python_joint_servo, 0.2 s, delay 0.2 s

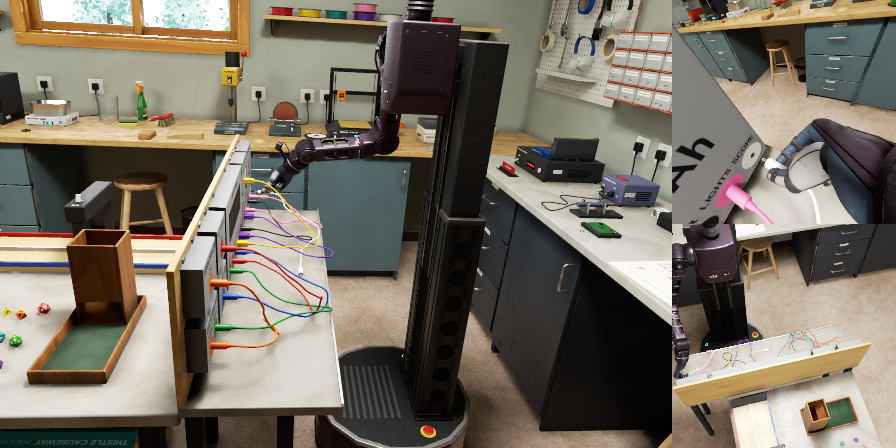R joints -7 23 -8 97 -3 -53 121, 453 -266 79, 63 40 -67, 17 -91 -38, 2, tips 16 29 105, 14 50 106, 6 38 54, -9 35 49, -18 34 45. Torso joints 830. Base. Camera 353 1319 611, -9 -92 -38, -100 7 6
arm.servo_j([-0.131, 0.395, -0.133, 1.688, -0.060, -0.917, 2.107])
arm.gripper.move(0.002)
arm.move_thumb(0.016, 0.029, 0.105)
arm.move_index(0.014, 0.050, 0.106)
arm.move_middle(0.006, 0.038, 0.054)
arm.move_ring(-0.009, 0.035, 0.049)
arm.move_little(-0.018, 0.034, 0.045)
torso.move(0.830)
base.move(0.000, 0.000, 0.000)

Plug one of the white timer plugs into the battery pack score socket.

arm.servo_j([-0.108, 0.397, -0.138, 1.669, -0.045, -0.920, 2.096])
arm.gripper.move(0.000)
arm.move_thumb(0.016, 0.038, 0.102)
arm.move_index(0.015, 0.041, 0.103)
